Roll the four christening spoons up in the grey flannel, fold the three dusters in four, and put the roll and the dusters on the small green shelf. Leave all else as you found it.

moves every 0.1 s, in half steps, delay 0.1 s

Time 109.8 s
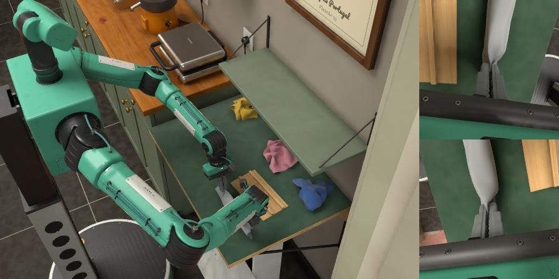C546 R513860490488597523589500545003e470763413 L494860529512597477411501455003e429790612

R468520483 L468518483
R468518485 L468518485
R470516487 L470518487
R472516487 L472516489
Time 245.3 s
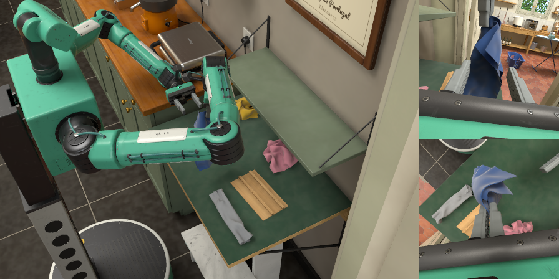C546 R485791561486599500502500600003e496728469 L469803583545499411411500455058e374770684

R498500500500474500500 L498494496496500498500
R498498500500472500500 L498494498496500498500
R498498498500474500500 L498496498496500498500
R498498498502484500500
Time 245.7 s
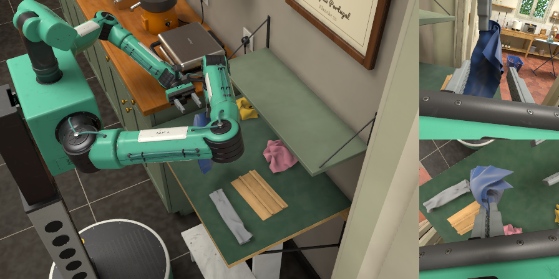C546 R485791561486599497482500598003e497729470 L469802583545496411411500455058e373772683

hold
L498498498
R498498498
hold
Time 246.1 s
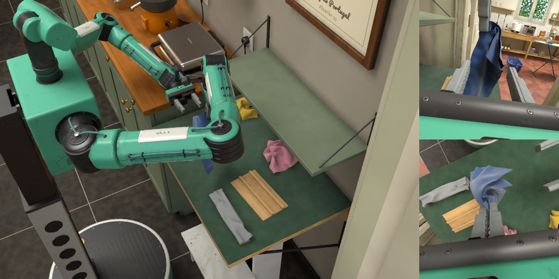C546 R485791561486599497475500597003e497730470 L469802583545495411411500455058e373772683

hold
hold
hold
hold
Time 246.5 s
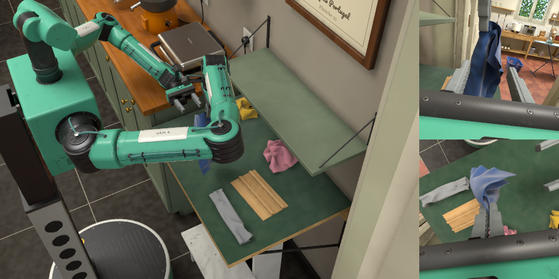C546 R485791561486599497475500597003e497730470 L468802583545495411411500455058e373773683

hold
hold
hold
hold
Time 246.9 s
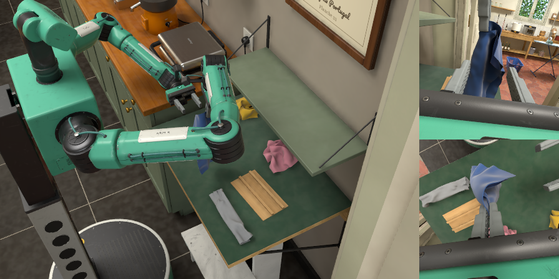C546 R485791561486599497475500597003e497730470 L468802583545495411411500455058e373772683

hold
hold
hold
hold
